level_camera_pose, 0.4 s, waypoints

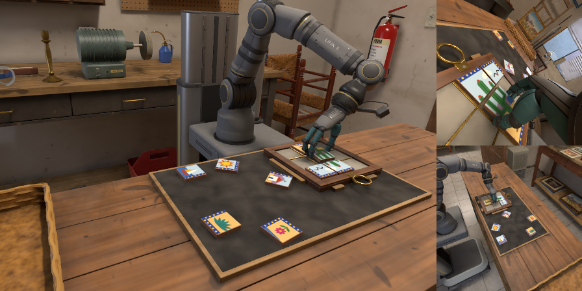R 270 324 722, -9 99 5, -87 -5 -48, 48, tips 12 8 105, 18 68 105, 3 69 105. Base. Camera 372, 2 41 91, 100 -5 0
R567581431491599505413495452048t500500500i500500500m500500500 B500500500

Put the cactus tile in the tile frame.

R568582431496600505412498452033t501511499i500493499m500497500
